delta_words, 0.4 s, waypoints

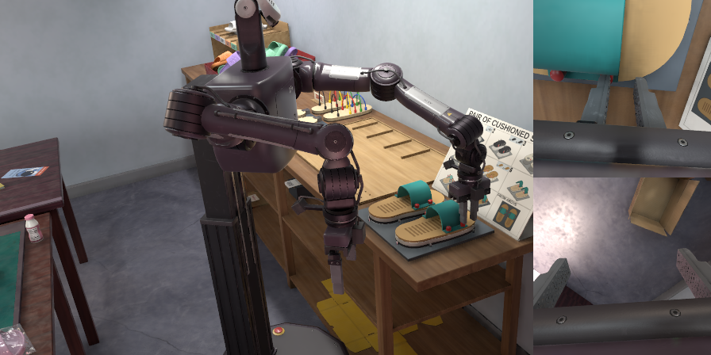R 77 689 981, 0 100 0, 33 0 94, 110. L 490 886 1465, -1 100 -1, 94 1 35, 24. Base. Camera 953, -5 42 91, 99 13 0

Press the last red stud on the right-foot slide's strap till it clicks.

R up 1 tipaway 0 L left 10 up 58 away 26 tipaway 0 open 40 B500500500
